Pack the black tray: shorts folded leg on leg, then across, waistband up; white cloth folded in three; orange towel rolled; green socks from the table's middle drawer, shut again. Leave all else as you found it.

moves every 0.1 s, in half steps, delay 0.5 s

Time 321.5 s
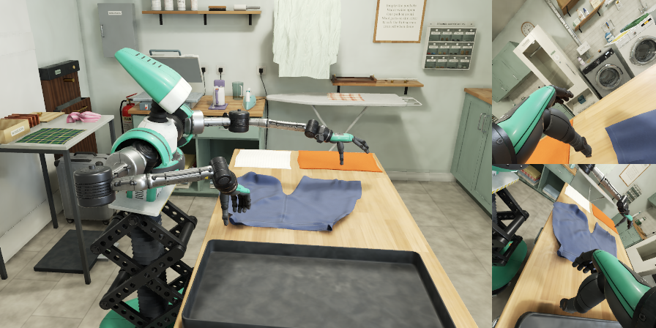C522 R489662535500600501536499593070t515504624i521589626m504589625r488590622l473591609e403615487 L618660663550587495414550508096t515512623i521394624m504393625r487393621l472397603e493630694

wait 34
B496500500
B485499500
B470499500
B456498500
B445498499
B440497499
L498498500502500500500 B441497500
L502502500 B447497500
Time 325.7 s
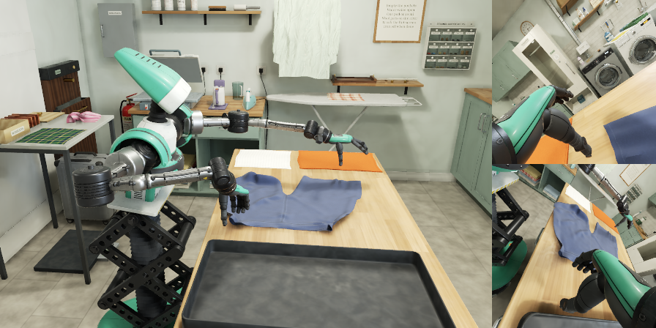C522 R484663535499600501536499593070t515504624i521589626m504589625r488590622l473591609e398615487 L614662663549587495413549508096t515512623i521394624m504393625r487393621l472397603e488630695

B457498500
B471499500
hold
hold
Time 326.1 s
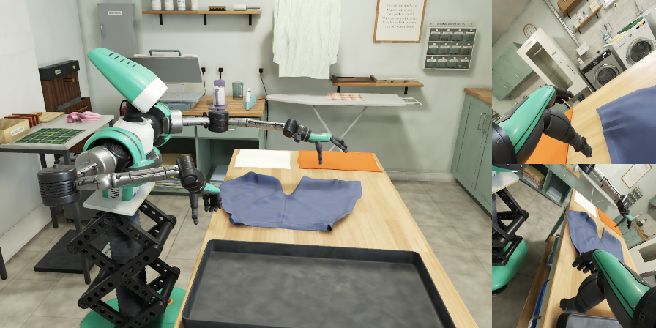C522 R459662536501600501536499593070t515504624i521589626m504589625r488590622l473591609e375615488 L589660664550587495414550508096t515512623i521394624m504393625r487393621l472397603e465630696

hold
hold
hold
hold
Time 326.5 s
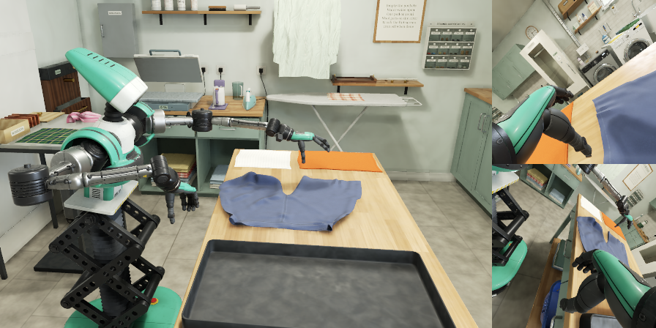C522 R446662537501600501536499593070t515504624i521589626m504589625r488590622l473591609e362615489 L576659665550586496414550508096t515512623i521394624m504393625r487393621l472397603e452630696

hold
hold
hold
hold
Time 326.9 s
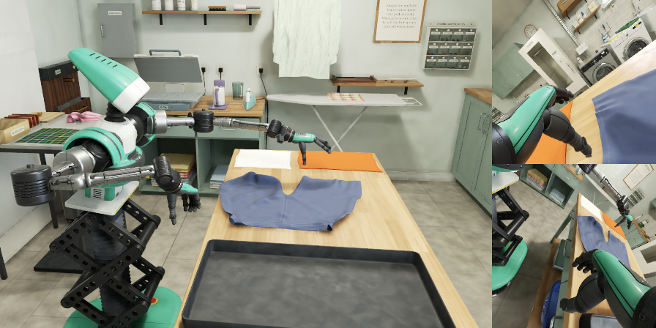C522 R447662537500600501536499593070t515504624i521589626m504589625r488590622l473591609e362615489 L577660665549587496414550508096t515512623i521394624m504393625r487393621l472397603e452630696

hold
hold
hold
hold
